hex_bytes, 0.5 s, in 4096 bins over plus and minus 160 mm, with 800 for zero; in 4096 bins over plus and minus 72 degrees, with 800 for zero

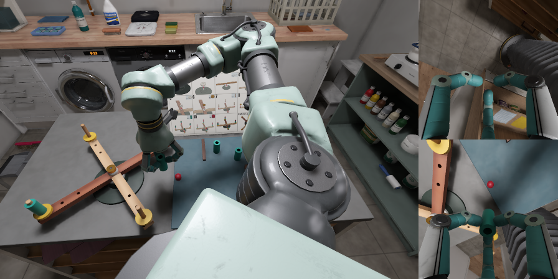R -138 476 352, 0 100 0, 56 0 -83, 21, tips 0 -20 132, 16 9 131, -16 8 132. L -467 341 -182, 0 100 0, 47 0 88, 22, tips 0 19 133, 17 -10 133, -16 -9 133. Base. Head -61 47. Camera 636, 0 73 68, 100 0 0

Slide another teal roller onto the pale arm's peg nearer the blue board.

442AA06278088087EEF4F8008008008008008008008008008017F7803800800800D7A800800800800800800800800800800800800800800
